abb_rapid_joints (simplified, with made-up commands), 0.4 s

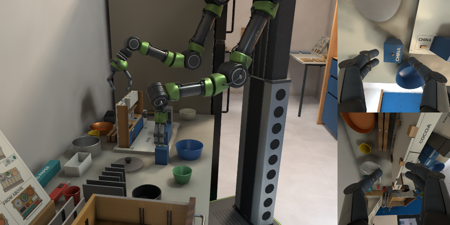R joints -1 18 96 3 -72 -158, 646 -168 273, 6 29 -95, -97 25 2, 49, tips 0 -34 145, 12 33 146, -12 33 147. L joints 1 19 69 35 -108 62, 544 167 111, 0 -1 -100, -52 -85 0, 65, tips 0 42 145, 12 -40 146, -12 -41 147. Torso joints 838. Base. Camera 932 1297 640, -33 -89 -32, -94 35 0
T_ROB_R: MoveAbsJ [-0.6,18.2,95.7,3.5,-71.9,-158.2], v10, fine, tool0;
T_ROB_R: g_MoveTo 49.5;
T_ROB_R: Set_thumb [0.0,-33.9,145.2];
T_ROB_R: Set_index [11.5,32.7,146.4];
T_ROB_R: Set_middle [-11.5,32.7,146.6];
T_ROB_L: MoveAbsJ [0.9,18.8,68.8,35.1,-108.1,62.3], v10, fine, tool0;
T_ROB_L: g_MoveTo 64.7;
T_ROB_L: Set_thumb [0.0,41.6,145.3];
T_ROB_L: Set_index [11.5,-40.0,146.5];
T_ROB_L: Set_middle [-11.5,-40.5,146.7];
Set_torso [837.7];
Set_base [0.0,0.0,0.0];

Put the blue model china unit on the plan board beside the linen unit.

T_ROB_R: g_MoveTo 50.1;
T_ROB_R: Set_thumb [0.0,-33.4,145.2];
T_ROB_R: Set_index [11.5,33.0,146.5];
T_ROB_R: Set_middle [-11.5,33.0,146.6];
T_ROB_L: MoveAbsJ [1.1,20.9,58.2,33.6,-100.9,57.7], v150, fine, tool0;
T_ROB_L: g_MoveTo 64.9;
T_ROB_L: Set_thumb [0.0,41.9,145.3];
T_ROB_L: Set_middle [-11.5,-40.3,146.2];
Set_base [0.0,-0.2,0.0];
